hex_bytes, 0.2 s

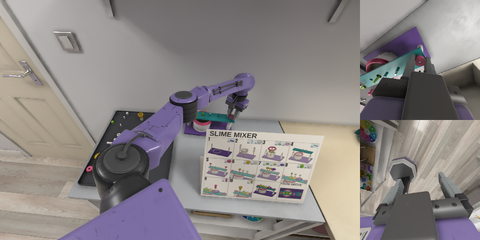R 452 407 -242, 0 100 0, 53 0 -85, 94. L 280 593 598, 0 100 0, 69 0 -72, 27. Base. Head 58 46. Camera 712, 0 72 69, 100 0 0

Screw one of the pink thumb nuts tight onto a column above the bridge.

8008008008008008000007FD7FE8047FD806D50D24800800800800800
